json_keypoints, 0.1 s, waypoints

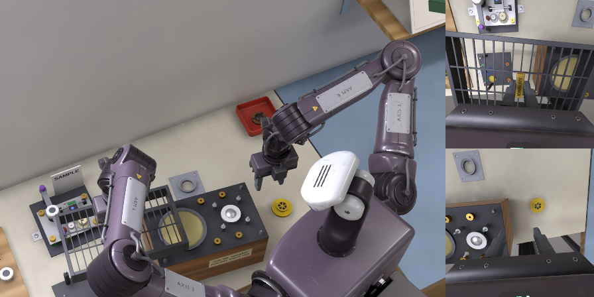R 351 -162 200, 0 1 -100, -40 -91 0, 53. L 485 214 245, 0 0 -100, -41 -91 0, 14. Base. Camera -234 713 1802, 38 -44 -82, -69 -72 7
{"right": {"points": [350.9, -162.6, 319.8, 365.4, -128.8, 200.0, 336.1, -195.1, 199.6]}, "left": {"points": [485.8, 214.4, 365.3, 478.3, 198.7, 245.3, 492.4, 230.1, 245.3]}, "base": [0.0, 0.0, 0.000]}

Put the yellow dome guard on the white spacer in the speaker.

{"right": {"points": [346.4, -188.4, 312.4, 359.9, -156.9, 192.3, 331.9, -220.6, 192.6]}, "left": {"points": [486.1, 214.8, 366.8, 481.2, 205.5, 246.8, 489.2, 223.8, 246.7]}}
